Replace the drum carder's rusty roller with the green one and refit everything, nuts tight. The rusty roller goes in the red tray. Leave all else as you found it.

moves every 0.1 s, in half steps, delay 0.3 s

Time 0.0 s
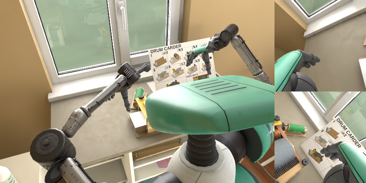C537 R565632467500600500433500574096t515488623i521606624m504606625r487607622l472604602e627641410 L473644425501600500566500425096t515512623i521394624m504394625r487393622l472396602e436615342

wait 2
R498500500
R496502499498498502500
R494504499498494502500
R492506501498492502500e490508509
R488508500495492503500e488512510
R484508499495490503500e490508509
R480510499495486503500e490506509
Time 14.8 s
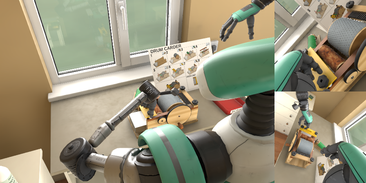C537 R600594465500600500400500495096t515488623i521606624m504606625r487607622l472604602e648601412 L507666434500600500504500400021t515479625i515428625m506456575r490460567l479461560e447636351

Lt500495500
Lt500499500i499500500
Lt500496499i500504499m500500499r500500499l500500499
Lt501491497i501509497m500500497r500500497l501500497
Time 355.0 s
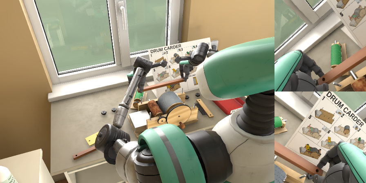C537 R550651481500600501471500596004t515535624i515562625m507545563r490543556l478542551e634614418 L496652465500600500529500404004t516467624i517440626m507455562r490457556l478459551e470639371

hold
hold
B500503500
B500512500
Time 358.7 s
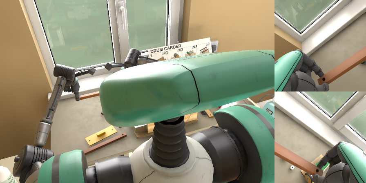C537 R473651464500600500471500596004t515535624i515562625m507545563r490543556l478542551e558613407 L419652448500600500529500404004t517467624i517440626m507455562r490457556l478459551e410639348

R469592498 L472592497
R478598498 L480600499
R486600498502498501500e476536488 L486600498
R492596498 L492594498501498502500
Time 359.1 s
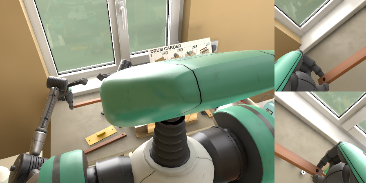C537 R464665464500600500471500596004t515535624i515562625m507545563r490543556l478542551e550620405 L410667448501600500529499404004t517467624i517440626m507455562r490457556l478459551e409644343

R496582499 L497580497
R498564499 L501566498
R501544498501500498500 L500546500500500500500
R501528498 L500530500
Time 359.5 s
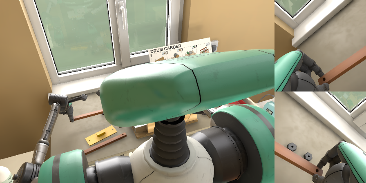C537 R461686464500600500470500595004t515535624i515562625m507545563r490543556l478542551e545628402 L408687447500600500530500405004t517467624i517440626m507455562r490457556l478459551e411649339

R500512500 L501514498
hold
hold
hold
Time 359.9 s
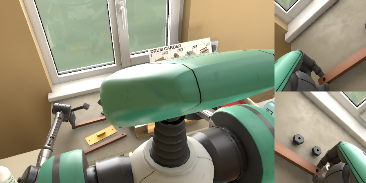C537 R461695464500600500470500595004t515535624i515562625m507545563r490543556l478542551e543631400 L407696447500600500530500405004t517467624i517440626m507455562r490457556l478459551e413651339

L500500500
R500504500 L500504500e496496501
R500510500 L500508500
R501512498 L500510500
R501510498 L500512500
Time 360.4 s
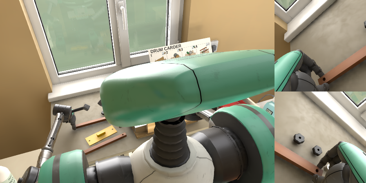C537 R461695464500600500470500595004t515535624i515562625m507545563r490543556l478542551e543631400 L408697447500600500530500405004t517467624i517440626m507455562r490457556l478459551e412651339

R500510500 L500512500
R500512500 L501510498
R500498500 L500498500
R500498500
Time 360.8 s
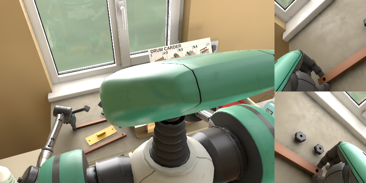C537 R461698464500600500470500595004t515534624i515561625m507545563r490543556l478542551e542632399 L407699447500600500530500405004t517467624i517440626m507455562r490457556l478459551e413651339

L499500502
hold
hold
hold
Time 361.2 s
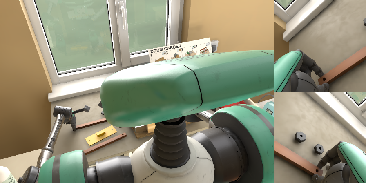C537 R461698464500600500470500595004t515534624i515561625m507545563r490543556l478542551e543632400 L407699448500600500530500405004t517467624i517440626m507455562r490457556l478459551e413651339

Rt502511497i502489497 Lt501489497i500512496
Rt500501500i500499500 Lt500499500i500501500
Rt500499500i500501500 Lt500501500i500499500
Rt500499500i500501500 Lt501501500i501498500
Rt500498500i500502500 Lt501502500
Rt500498500i500502500 Li500498500
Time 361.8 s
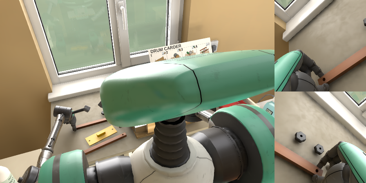C537 R461697464500600500470500595006t515533625i515563626m507545563r490543556l478542551e543632399 L408699447500600500530500405007t517469625i517439626m507455562r490457556l478459551e413651339

Rt500492500i499507500m500500502r500498502l500499501 Lt499507499i499492499m500501504r500501502l500501502
Ri499505500m500498507r500499504l501498505 Lt499506499i499491499m500501506r500502506l501502505
Ri500503500m499498507r500497505l500499503 Lt498504500i498494500m500500506r500501504l500501504
Rm499499507r500499506l501499505 Li499499500m500500506r500503504
Rm500500505l500499504 Lm500500506r500502504l500500502
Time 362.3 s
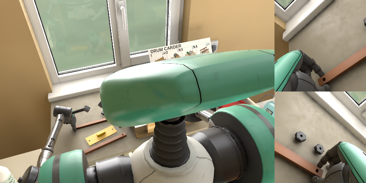C537 R461698464500600500470500595014t515527625i515568626m507545564r490542557l478541552e543632399 L407699447500600500530500405014t517473624i516433625m507456564r490457557l478459552e413651339

Rm500500502r500501503 Lm500501504
Rm500500502r500500502 Li500501500m499500502
Rl501500501 Lm499500501r500500502l500500502
hold
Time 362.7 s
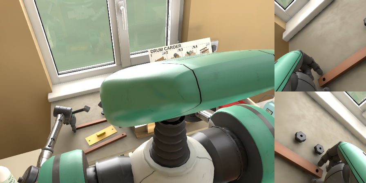C537 R461698464500600500470500595017t515524625i515570626m506543573r490541565l478539558e543632399 L407699447500600500530500405017t515476625i515430625m507457573r490461564l478460557e413651339

Rr500500501 Lm500500501
Lr500499501l501500501
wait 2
R500488500 Ll500501501
R500480500
R500478500 L501498498
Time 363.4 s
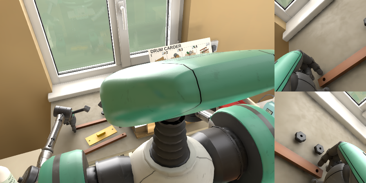C537 R461698464500600500470500595017t515524625i515570626m506543574r490540566l479539559e543632399 L407699448500600500530500405017t515476625i515430625m506457574r490460566l479460559e413651339

R500482500
R500488500
L500500500
hold
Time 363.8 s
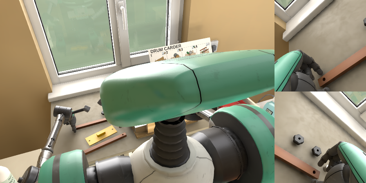C537 R461693464500600500470500595017t515524625i515570626m506543574r490540566l479539559e544630400 L408699447500600500530500405017t515476625i515430625m506457574r490460566l478461560e413651339

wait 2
R501500498t500496501i500505501m500500505
Rt500486502i502517502m499503521
Rt500474500i505527500m498524542
Rt500470498i505527498m497555544
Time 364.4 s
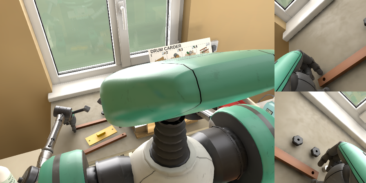C537 R461693464500600500470500595019t515523625i515571626m506543575r490540566l479539559e544630400 L407699447500600500530500405017t515476625i515430625m506457574r490460566l478461560e413651339

Rt500478497i506519497m501556527
Rm502536507
Ri503503499m502516499
hold
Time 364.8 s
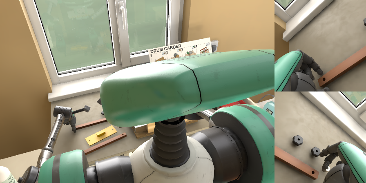C537 R461693464500600500470500595096t515490624i522604625m505597626r490540566l479539559e544630400 L408699447500600500530500405017t515476625i515430625m506457574r490460566l478461560e413651339

hold
hold
hold
hold
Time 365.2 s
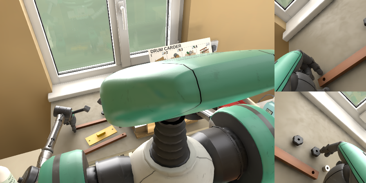C537 R461693464500600500470500595096t515488623i524606624m506606625r490540566l479539559e544630400 L408699447500600500530500405017t515476625i515430625m506457574r490460566l478461560e413651339

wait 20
R500492492496490499500t500508501i500493501m500495500 L500496500
R498486483490480497500t500514501i500487501m500489500 L500492500
R497484481488476497500t500515501i500486501m500487501 L500488500
R497484481488476497500t500512500i500488500m500487500 L501488498
R497482481489476495500t500505500i500495500m500489500 L501486498
R497484479489474495500t500504500i500496500m500495500 L500486500
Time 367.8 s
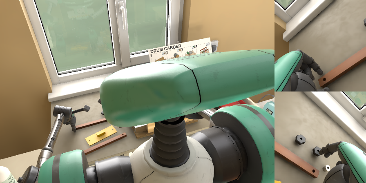C537 R461691461502600496461504592083t515499624i524595625m506598625r490540566l479539559e546629401 L408698447500600500530500405017t515476625i515430625m506457574r490460566l478461560e412651339

R495484478491474496500t500504500i500499500m501500500 L500486500
R497484479491476494500t501510500i500496500m500499500r500500499l500500499 L500486500
R497484479489476493500t500502500i500499500m500498500r499500500l500499500 L498486499
R495484478489476493500t500497500 L494488498
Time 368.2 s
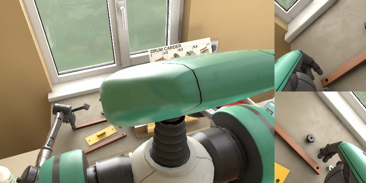C537 R460688457507599489444513582064t515507624i524587625m506587625r490540566l479539559e547628402 L408695447500600500530500405017t515476625i515430625m506457574r490460566l478461560e412650339

R495484480492476492500l500500501 L492488498
R497484481492476492500t500497500 L493488496
R495484478492476492500e485482500 L491490496
R495484478492476492500r501500500 L488490497
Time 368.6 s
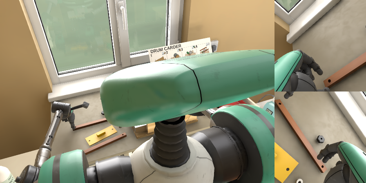C537 R460684451516597485430522567061t515509624i524585625m506586625r490540566l479539559e545626402 L407692447500600500530500405017t515476625i515430625m506457574r490460566l478461560e411649339

R497484479492476490500 L486488496
R497486479492476490500 L485490494
R495484478494476490500 L483490493
R495482478494476490500 L481490493
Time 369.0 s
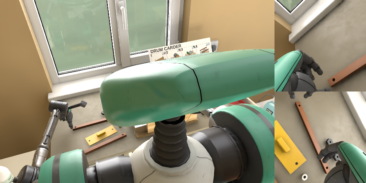C537 R460681447525595483421530554062t515508624i524585625m506585625r490540566l479539560e541623402 L404690446500600500530500405017t515476625i515430625m506457574r490460566l478461560e410648338

R496484476494476490500 L481490493
R496484476494476490500 L479490492
R496484476497476489500 L479492492
R495484478497476489500 L479492494
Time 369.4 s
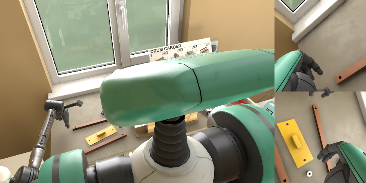C537 R459678442535593485415538537062t515508624i524585625m506585625r490540566l479539560e537621401 L401688445500600500530500405017t515476625i515430625m506457574r490460566l478461560e408648337

R496484476497476489500 L479492494
R496484476497476489500 L481492493
R496484476497476489500e481480495 L485494494
R498484477499476489500e484474498 L485494494
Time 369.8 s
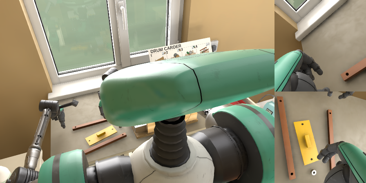C537 R459674438545589490413546520062t515508624i524585625m506585625r490540566l479539560e532618400 L396686444500600500530500405017t515476625i515430625m506457574r490460566l478461560e406647336

R498484477499476489500 L485494494
R496484476499476489500 L486492496
R496486476499476487500 L489496495
R496484476501474488500 L490496497
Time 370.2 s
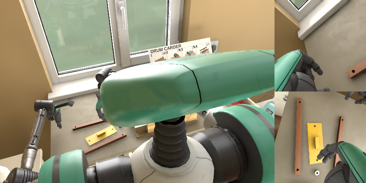C537 R459671433553585498415553503062t515508624i524585625m506585625r490540566l479539560e529614399 L392685443500600500530500405017t515476625i515430625m506457574r490460566l478461560e405646335

R496484476501474490500 L493496496
R496484474501476490500 L493496496
R498486477503478488500 L492498498
R497488479503480490500 L494498498
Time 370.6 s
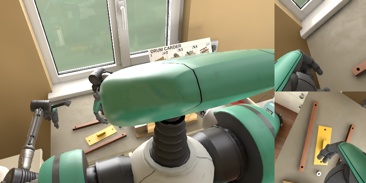C537 R458668428560580510421561488062t515508624i524585625m506585625r490540566l479539560e525612397 L390684442500600500530500405017t515476625i515430625m506457574r490460566l478461560e404645335

R499492487502488494500
hold
hold
B500499500
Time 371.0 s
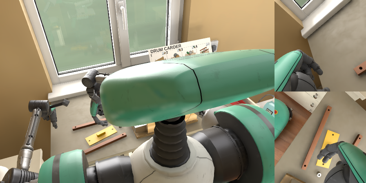C537 R458665424563575521429566477062t515508624i524585625m506585625r490540566l479539560e523611396 L388684441500600500530500405017t515476625i515430625m506457574r490460566l478461560e404645334

B501493500
B503480500
B506467500
R513500505 B508456500
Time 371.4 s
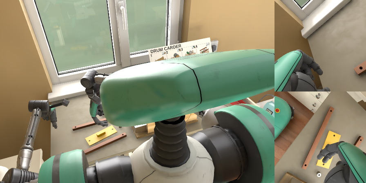C537 R458665424563574521429567477062t515508624i524585625m506585625r490540566l479539560e524611397 L389684442500600500530500405017t515476625i515430625m506457574r490460566l478461560e405645335

B509447500
B510442501
B510442501
B509445500
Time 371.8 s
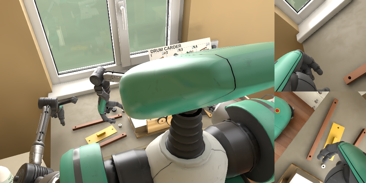C537 R472665431563574521429567477062t515508624i524585625m506585625r490540566l479539560e541611405 L403684449500600500530500405017t515476625i515430625m506457574r490460566l478461560e422645343

B508451500
B507461500
B505473500
B503487500
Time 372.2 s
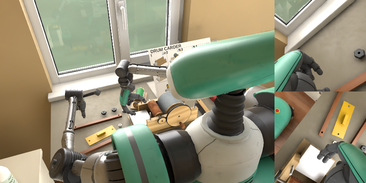C537 R495665442563575521429566477062t515508624i524585625m506585625r490540566l479539560e562611416 L426684460500600500530500405017t515476625i515430625m506457574r490460566l478461560e443645354

hold
hold
hold
hold
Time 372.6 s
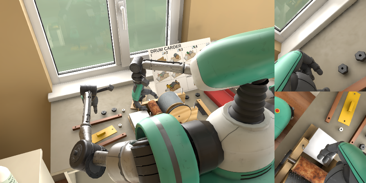C537 R504665447563575521429566477062t515508624i524585625m506585625r490540566l479539560e569611420 L435684465499600500530500405017t515476625i515430625m506457574r490460566l478461560e450645358

hold
hold
hold
hold
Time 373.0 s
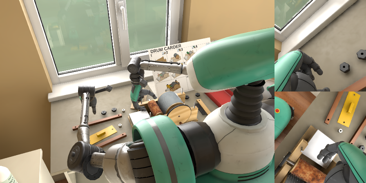C537 R503665447563575521429567477062t515508624i524585625m506585625r490540566l479539560e568611419 L434684465500600500530500405017t515476625i515430625m506457574r490460566l478461560e449645358

hold
R504516501
R508532502
R508536502
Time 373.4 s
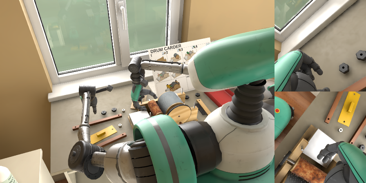C537 R503665447563574521429567477062t515508624i524585625m506585625r490540566l479539560e568611419 L434684465500600500530500405017t515476625i515430625m506457574r490460566l478461560e449645358

R506530502
R502516499
R501504498
hold
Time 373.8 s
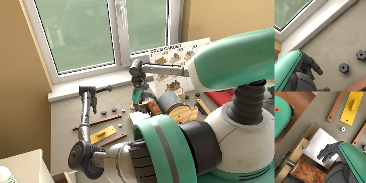C537 R504672447563575521429567477062t515508624i524585625m506585625r490540566l479539560e569615420 L434684465500600500530500405017t515476625i515430625m506457574r490460566l478461560e449645358

hold
R502502501
R506506502
R508508502
R508508502500498500500
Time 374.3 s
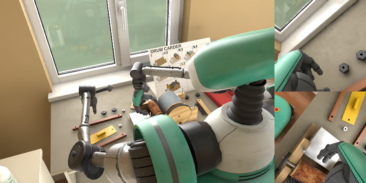C537 R505673447563575521429567477062t515508624i524585625m506585625r490540566l479539560e570615420 L434684465500600500530500405017t515476625i515430625m506457574r490460566l478461560e449645358

R508508502
R508506502
R508506502
R508508502
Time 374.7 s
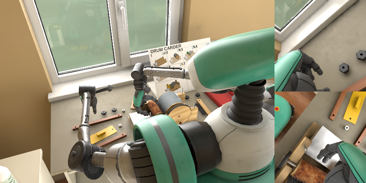C537 R506675448563575522429567476062t515508624i524585625m506585625r490540566l479539560e571616420 L434684465500600500530500405017t515476625i515430625m506457574r490460566l478461560e449645358

R508508502
R508508502
R508508502
R508508502
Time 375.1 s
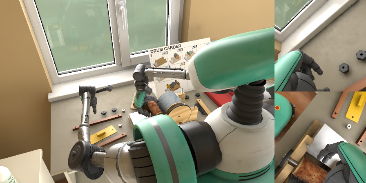C537 R507676448563575522429567476062t515508624i524585625m506585625r490540566l479539560e573617421 L434684465500600500530500405017t515476625i515430625m506457574r490460566l478461560e449645358

R508508502
R508508502
R508508502
R508506502
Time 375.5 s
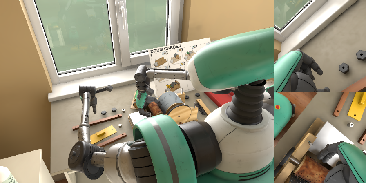C537 R509678449563575522429566476062t515508624i524585625m506585625r490540566l479539560e575618422 L434684465500600500530500405017t515476625i515430625m506457574r490460566l478461560e449645358

R500498500
hold
hold
hold
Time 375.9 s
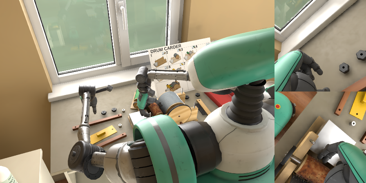C537 R510679449563575522429567476060t515510624i524585625m506585625r490540566l479539560e575619422 L434684464500600500530500405017t515476625i515430625m506457574r490460566l478461560e449645357

hold
hold
Rt500504500i500496500m500496500
Rt500505500i500495500m500495500
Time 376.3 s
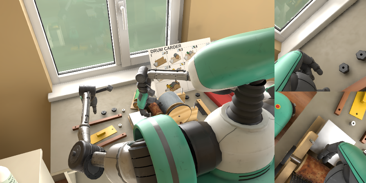C537 R510679449563575522429566476062t515509624i524585625m506585625r490540566l479539560e575619422 L434684465500600500530500405017t515476625i515430625m506457574r490460566l478461560e449645358

Ri500495500m500495500
Rt500504500i500495500m500495500
Rt500504500i500495500m500495500
Rt500499500i500500499m501500500
Rt500506499i500498499m500498499r500500499l500500499
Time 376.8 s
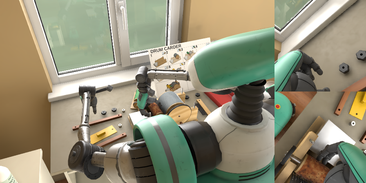C537 R510679449563575522429566476051t515513625i524579626m506579626r490540566l479539560e575619422 L434684465500600500530500405017t515476625i515430625m506457574r490460566l478461560e449645358

Rt501515498i499494499m500494498r500500497l500500497
Rt501523496i499489499m499490497l501500497
Rt502521496m500490498r500500497
Rt502522496i499488499m500488498r500500497l501501497
hold
Rr499500497l500500498
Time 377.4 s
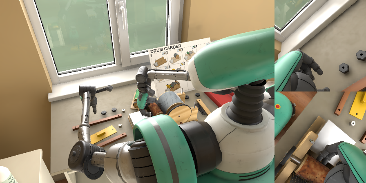C537 R510679449563575522429566476048t515515624i524578625m506579625r491540563l479539557e575619422 L434684465500600500530500405017t515476625i515430625m506457574r490460566l478461560e449645358

Rr499500497l500500498
hold
R500494500r500501497l500501498
R500478500
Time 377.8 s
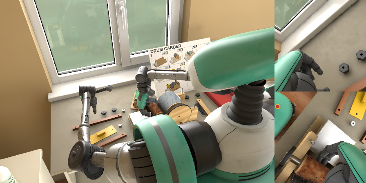C537 R510679449563575522429566476048t515515624i524578625m507578625r490540560l479540554e575619422 L434684465500600500530500405017t515476625i515430625m506457574r490460566l478461560e449645358

R500458500
R501440498r500501499l500501499
R504432499e504458509
R514434504e513454512
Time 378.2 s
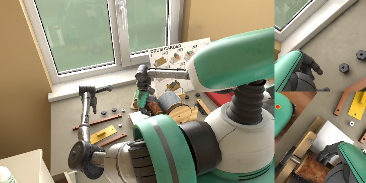C537 R510674449563575522429566476048t515515624i524578625m507578625r490541557l479541552e576617423 L434684465500600500530500405017t515476625i515430625m506457574r490460566l478461560e449645358

R528442510r500502499e527464515
R550442515e546474521
R561440518498500499500e559476520
R562446516e556478517
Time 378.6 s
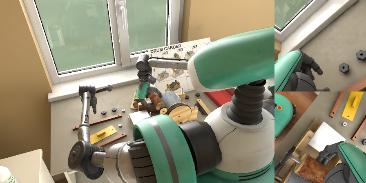C537 R513661450563575522429567476048t515515624i524578625m507578625r490542556l478542551e579609425 L434684465500600500530500405017t515476625i515430625m506457574r490460566l478461560e449645358

R552456514e544482512
R537468510e531488506
R523478506e520494503
Re510496501
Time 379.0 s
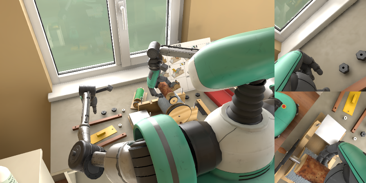C537 R526650454563575522429567476048t515515624i524578625m507578625r490543556l478542551e592604429 L434684465500600500530500405017t515476625i515430625m506457574r490460566l478461560e449645358

R504496501
R500498500
hold
B501500502
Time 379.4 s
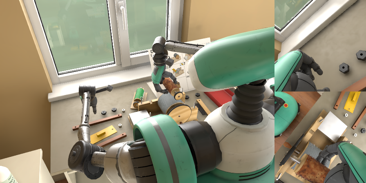C537 R529647455563574522430567476048t515515624i524578625m507578625r490543556l478542551e594603429 L434684465500600500530500405017t515476625i515430625m506457574r490460566l478461560e449645357

B506499514
B514497532
B520496546
B523496552
